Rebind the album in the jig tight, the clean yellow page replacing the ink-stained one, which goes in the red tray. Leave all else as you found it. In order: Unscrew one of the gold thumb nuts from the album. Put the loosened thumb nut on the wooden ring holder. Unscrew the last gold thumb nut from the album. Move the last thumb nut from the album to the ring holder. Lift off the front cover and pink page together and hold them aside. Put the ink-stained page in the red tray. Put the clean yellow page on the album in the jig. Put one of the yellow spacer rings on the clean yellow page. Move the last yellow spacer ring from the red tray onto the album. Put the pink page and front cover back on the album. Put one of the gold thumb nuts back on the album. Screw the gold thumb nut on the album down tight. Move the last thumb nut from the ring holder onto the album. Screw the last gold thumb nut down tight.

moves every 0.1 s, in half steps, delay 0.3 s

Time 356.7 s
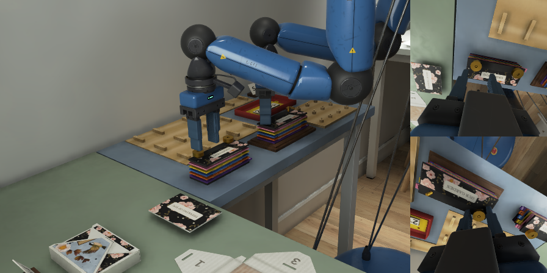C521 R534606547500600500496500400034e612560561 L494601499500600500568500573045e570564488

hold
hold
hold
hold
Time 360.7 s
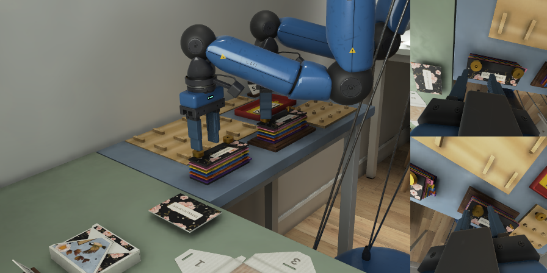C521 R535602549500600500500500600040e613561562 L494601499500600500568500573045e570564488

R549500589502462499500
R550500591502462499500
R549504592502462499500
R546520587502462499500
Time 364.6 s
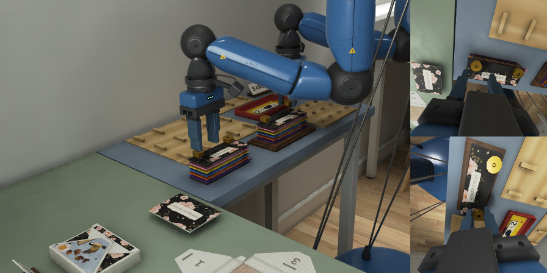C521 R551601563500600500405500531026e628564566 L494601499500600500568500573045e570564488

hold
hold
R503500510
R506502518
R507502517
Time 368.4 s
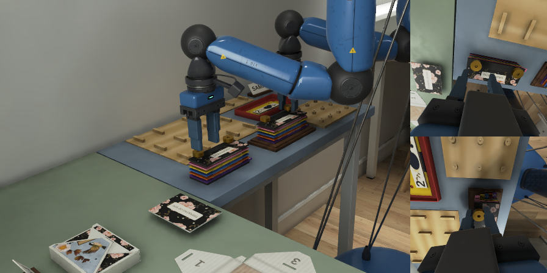C521 R552605566500600500573500432026e630564566 L494601499500600500568500573045e570564488

R500502500500522500500
hold
hold
hold
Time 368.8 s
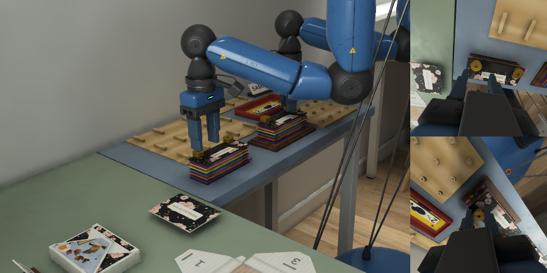C521 R552605566500600500523500403028e630564566 L494601499500600500568500573045e570564488

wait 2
R500498500500454500500
R500500500500408500500
R499500498500394500500
R500500500500392500500
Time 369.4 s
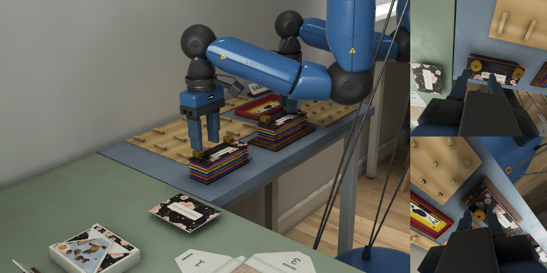C521 R552606566500600500527500404035e630564566 L494601499500600500568500573045e570564488

R500498500500390500500
R500500500500390500500
R500500500500390500500
R502500499500392500500
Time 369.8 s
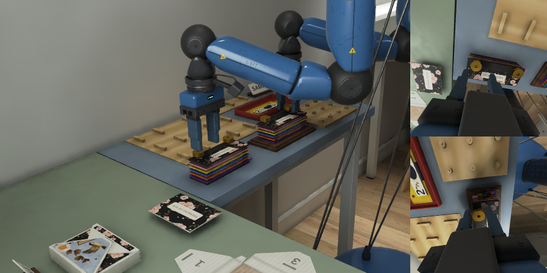C521 R552606566500600500589500454035e630564566 L494601499500600500568500573045e570564488

R502500499500392500500
R500500500500390500500
R500498500500390500500
R500498500500392500500
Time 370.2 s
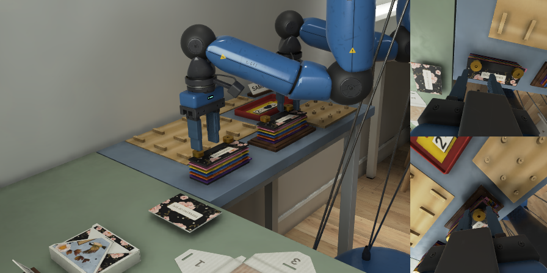C521 R552606566500600500594500535035e631564566 L494601499500600500568500573045e570564488

R500500500500392500500
R500500500500390500500
R500500500500390500500
R500500500500392500500
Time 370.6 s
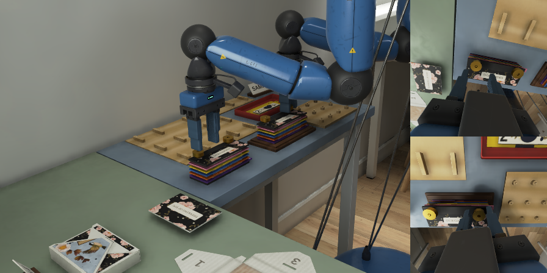C521 R552606566500600500537500593035e631564566 L494601499500600500568500573045e570564488

R500500500502392499500
R500500500502392499500
R500498500500390500500
R500498500500390500500
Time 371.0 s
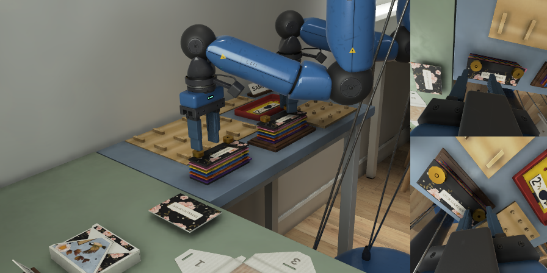C521 R552606566500600500456500590035e630564566 L494601499500600500568500573045e570564488

R500500500500392500500
R500500500500392500500
R500500500500390500500
R500500500500390500500
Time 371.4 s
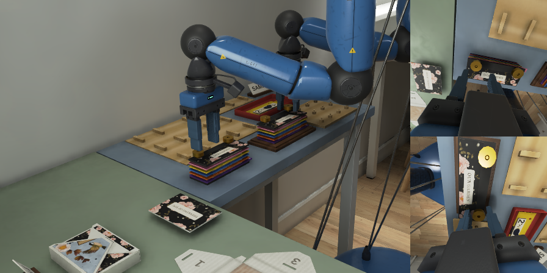C521 R552606566500600500404500527035e630564566 L494601499500600500568500573045e570564488

R500500500500392500500
R502500499500392500500
R502500499500392500500
R500500500500398500500
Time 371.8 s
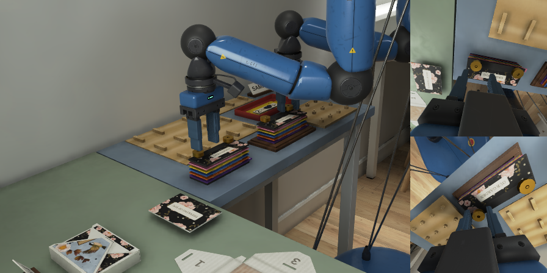C521 R552606566500600500416500446035e630564566 L494601499500600500568500573045e570564488

R500498500500436500500
hold
hold
R500500500500500500466
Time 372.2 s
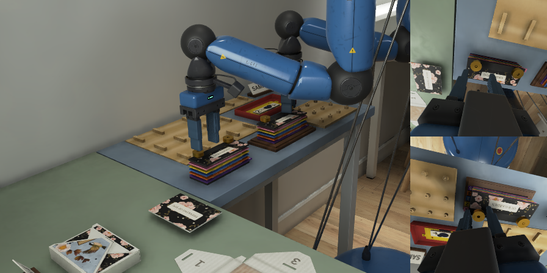C521 R552606566500600500476500403035e630564566 L494601499500600500568500573045e570564488

hold
hold
hold
R500500500
hold
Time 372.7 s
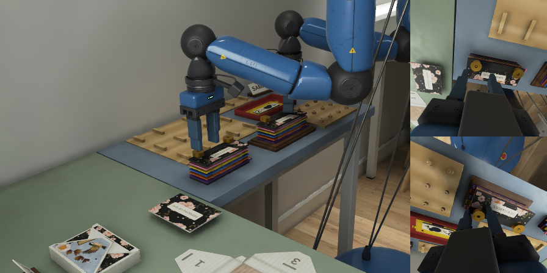C521 R552606566500600500480500402029e630564566 L494601499500600500568500573045e570564488

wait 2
R500500500500548500500
R500500500500594500500
R500500500500606500500
R500500500500608500500
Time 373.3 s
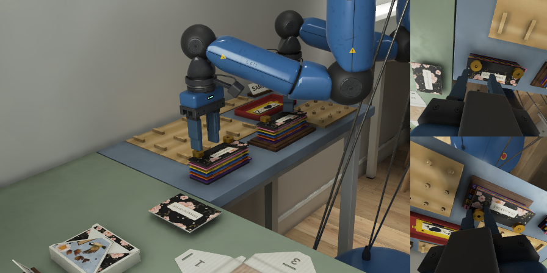C521 R552606566500600500475500403025e630564566 L494601499500600500568500573045e570564488

R500500500500610500500
R500500500500610500500
R500500500500608500500
R500500500500608500500
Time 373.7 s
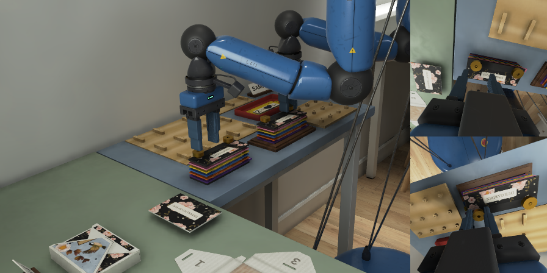C521 R552606566500600500412500452025e630564566 L494601499500600500568500573045e570564488

R500500500500610500500
R500500500500610500500
R500500500500608500500
R500500500500608500500
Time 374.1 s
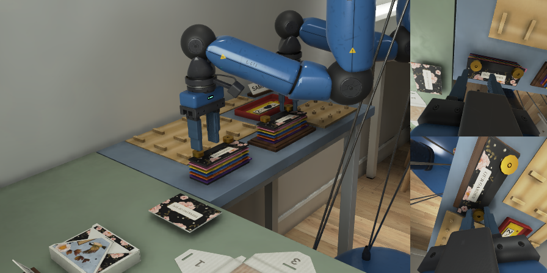C521 R552606566500600500406500533025e630564566 L494601499500600500568500573045e570564488

R500500500500610500500
R500500500500610500500
R500500500500608500500
R500500500500608500500
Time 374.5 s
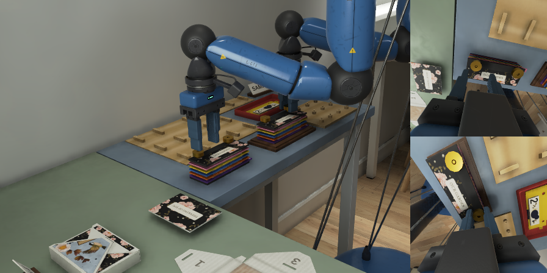C521 R552606566500600500462500592025e630564566 L494601499500600500568500573045e570564488

R500500500500610500500
R500500500500610500500
R500500500500608500500
R500500500500608500500
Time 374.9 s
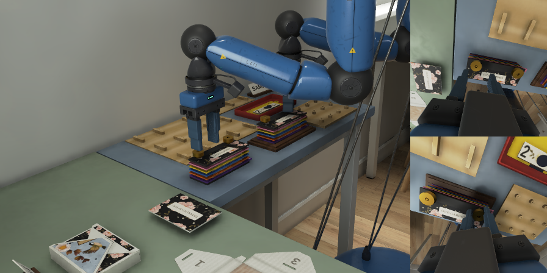C521 R552606566500600500543500590025e631564566 L494601499500600500568500573045e570564488

R500500500500610500500
R500500500500610500500
R500500500500608500500
R500500500500608500500
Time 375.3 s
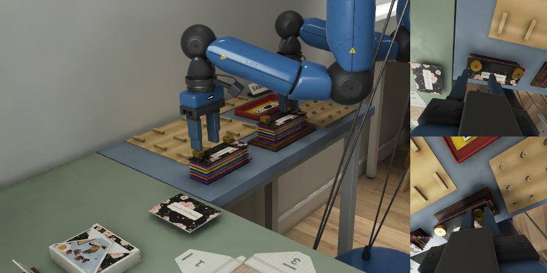C521 R552606566500600500596500529025e630564566 L494601499500600500568500573045e570564488

R500500500500610500500
R500500500500610500500
R500500500500608500500
R500500500500602500510
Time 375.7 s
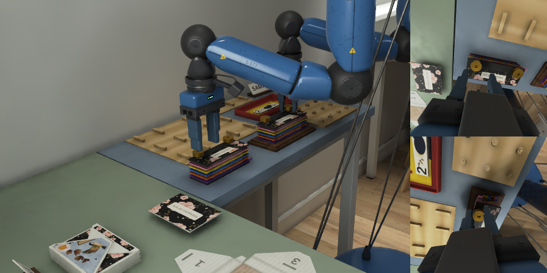C521 R552606566500600500585500448025e630564566 L494601499500600500568500573045e570564488

R500500500500562500509
R500500500500522500500
hold
hold
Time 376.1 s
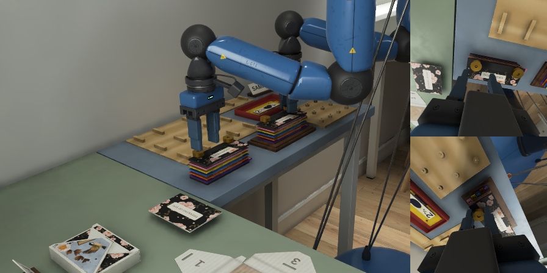C521 R552606566500600500526500403025e630564566 L494601499500600500568500573045e570564488

hold
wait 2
R500500500500452500500
R500500500500406500500
R500500500500392500500
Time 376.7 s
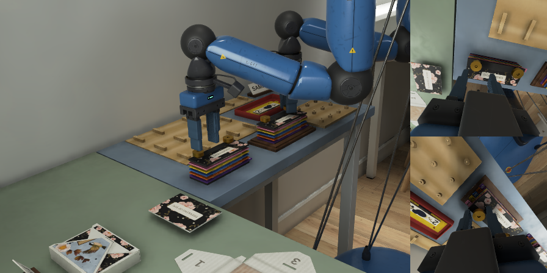C521 R552606566500600500521500402034e630564566 L494601499500600500568500573045e570564488

R500498500500392500500
R502498499500392500500
R502500499500390500500
R500500500500390500500
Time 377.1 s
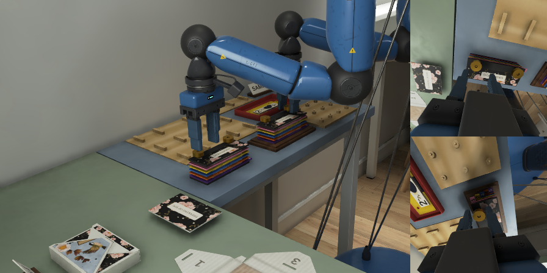C521 R552606566500600500577500437034e630564566 L494601499500600500568500573045e570564488

R500500500500392500500
R500500500500392500500
R500500500500392500500
R500500500500392500500
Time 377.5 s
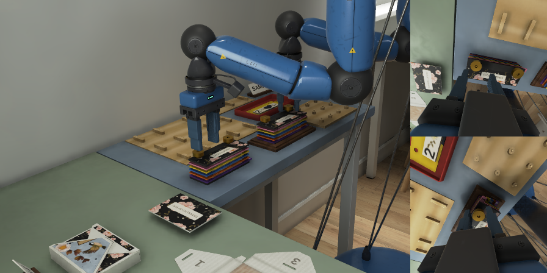C521 R552606566500600500599500515034e631564566 L494601499500600500568500573045e570564488

R501500502500390500500
R501498502500390500500
R500498500500392500500
R499500498502392499500
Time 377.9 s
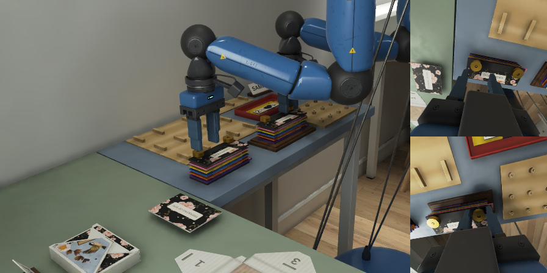C521 R552606566500600500555500583034e631564566 L494601499500600500568500573045e570564488

R500500500502390499500
R500500500500390500500
R500500500500392500500
R500500500500392500500
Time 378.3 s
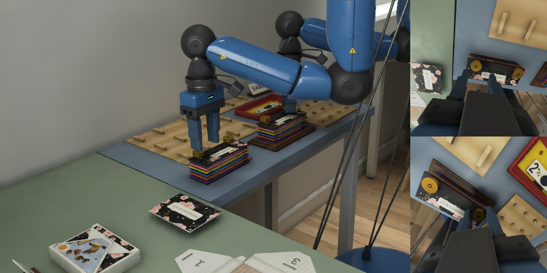C521 R552606566500600500475500597034e630564566 L494601499500600500568500573045e570564488

R500500500500390500500
R500498500500390500500
R500498500500392500500
R500500500500392500500
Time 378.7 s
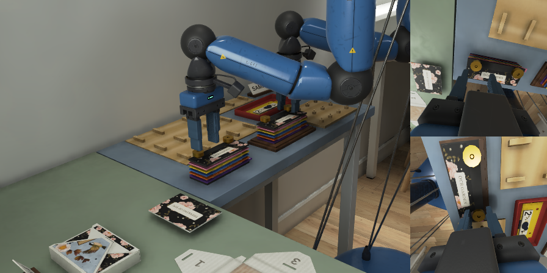C521 R552606566500600500411500546034e630564566 L494601499500600500568500573045e570564488

R502500499500392500500
R502500499500390500500
R500500500500390500500
R500500500500392500500
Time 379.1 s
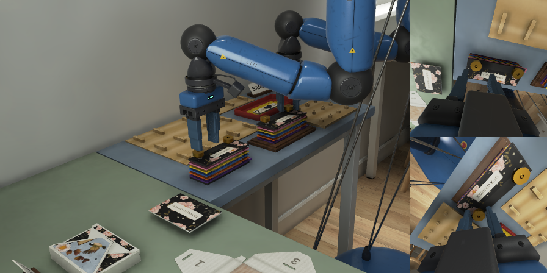C521 R552606566500600500406500465034e630564566 L494601499500600500568500573045e570564488

R500500500500400500500
R500500500500438500500
R500498500500478500500
hold
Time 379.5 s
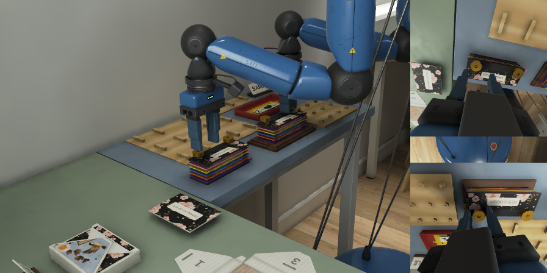C521 R552606566500600500462500407034e630564566 L494601499500600500568500573045e570564488

R500500500500500500466
hold
hold
hold
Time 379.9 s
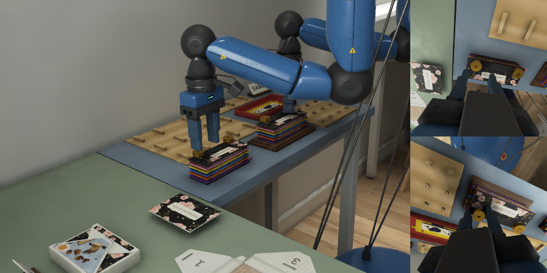C521 R552606566500600500480500402034e630564566 L494601499500600500568500573045e570564488

hold
hold
hold
hold
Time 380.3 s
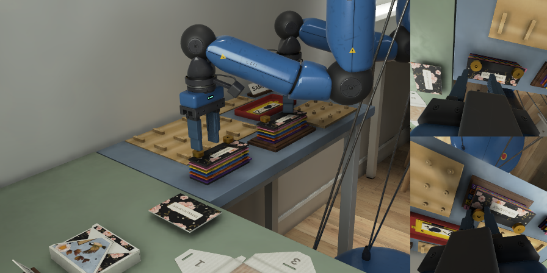C521 R552606566500600500480500402026e630564566 L494601499500600500568500573045e570564488

R500500500500548500500
R500500500500594500500
R500500500500606500500
R500500500500608500500
R500500500500610500500
R500500500500610500500
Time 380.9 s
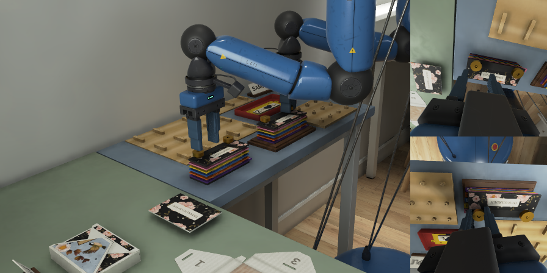C521 R552606566500600500431500427026e630564566 L494601499500600500568500573045e570564488

R500500500500608500500
R500500500500608500500
R500500500500610500500
R500500500500610500500
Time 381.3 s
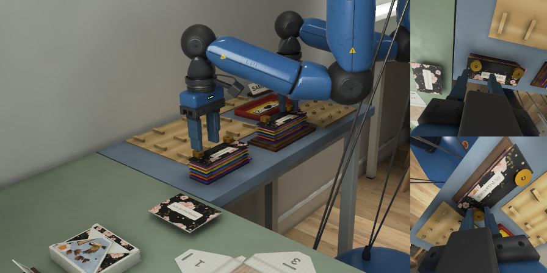C521 R552606566500600500400500502026e630564566 L494601499500600500568500573045e570564488

R500500500500608500500
R500500500500608500500
R500500500500610500500
R500500500500610500500
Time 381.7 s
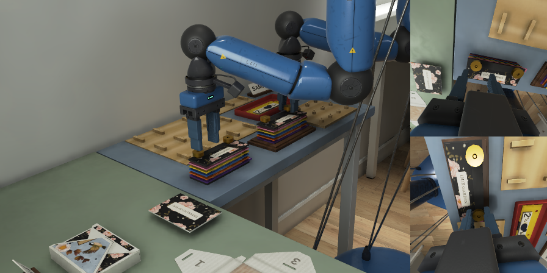C521 R552606566500600500435500576026e631564566 L494601499500600500568500573045e570564488

R500500500500608500500
R500500500500608500500
R500500500500610500500
R500500500500610500500
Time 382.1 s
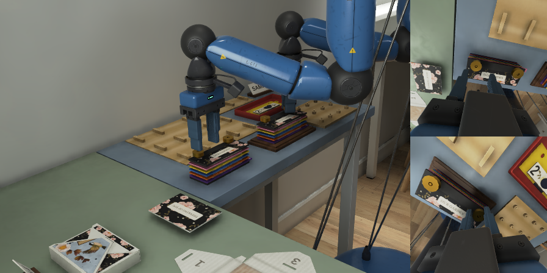C521 R552606566500600500513500599026e631564566 L494601499500600500568500573045e570564488

R500500500500610500500
R500500500500608500500
R500500500500608500500
R500500500500610500500
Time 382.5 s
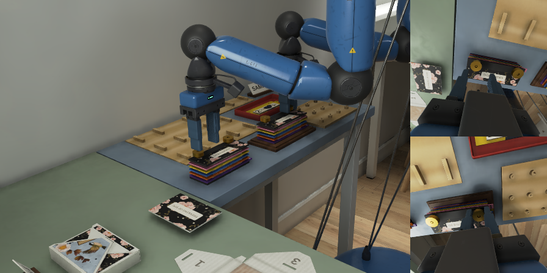C521 R552606566500600500582500557026e631564566 L494601499500600500568500573045e570564488

R500500500500610500500
R500500500500608500500
R500500500500608500500
R500500500500610500500
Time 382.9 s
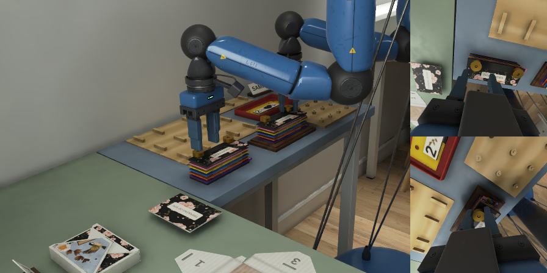C521 R552606566500600500597500477026e630564566 L494601499500600500568500573045e570564488

R500500500500610500500
R500500500500602500510
R500498500500562500508
R500498500500520500500
